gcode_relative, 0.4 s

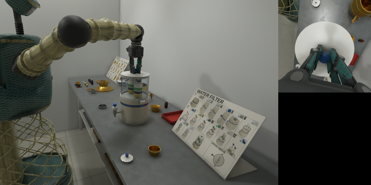R 646 -422 339, 0 0 -100, 100 -9 0, 26. Base. Camera 84 -1402 557, 50 81 -31, 86 -51 4

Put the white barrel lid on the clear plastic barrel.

G91 G1 X1.1 Y0.9 Z-3.5 A0.0 B0.0 C0.0 S0.0
